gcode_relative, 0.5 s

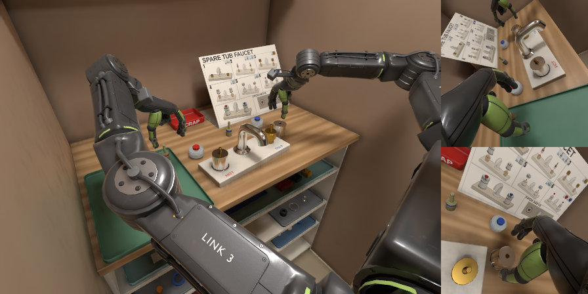R 540 -343 118, -1 0 -100, 89 -46 -1, 66, tips 15 6 124, 24 88 125, 6 88 125, -10 40 66, -21 39 59. L 608 87 161, -1 -1 -100, -5 100 -1, 68, tips 15 -5 124, 24 -88 126, 6 -89 125, -10 -40 66, -21 -39 59. Base. Camera 111 354 505, 60 -56 -57, -69 -72 -1

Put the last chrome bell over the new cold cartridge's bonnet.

T1 G91 G1 X-0.3 Y-21.3 Z-41.4 A0.2 B0.1 C-0.7 S66.2
T2 G91 G1 X0.1 Y0.3 Z-0.1 A0.0 B0.0 C0.0 S68.8
